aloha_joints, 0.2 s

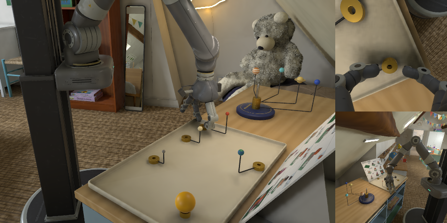R joints 44 37 21 114 -31 38 -122, 499 -217 745, 1 1 -100, -22 98 1, 42, tips 0 -34 158, 30 124 157, 0 31 160, -30 123 158. Torso joints 657. Base. Camera 238 -1188 1207, 12 92 -38, 99 -13 0
[0.776, 0.638, 0.367, 1.994, -0.546, 0.666, -2.123, 0.27, 0.000, -0.034, 0.158, 0.030, 0.124, 0.157, 0.000, 0.031, 0.160, -0.030, 0.123, 0.158, 0.657, 0.000, 0.000, 0.000]

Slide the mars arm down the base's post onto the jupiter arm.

[0.763, 0.676, 0.351, 1.979, -0.555, 0.647, -2.109, 0.28, 0.000, -0.034, 0.158, 0.030, 0.124, 0.157, 0.000, 0.031, 0.159, -0.030, 0.125, 0.156, 0.657, 0.000, 0.000, 0.000]
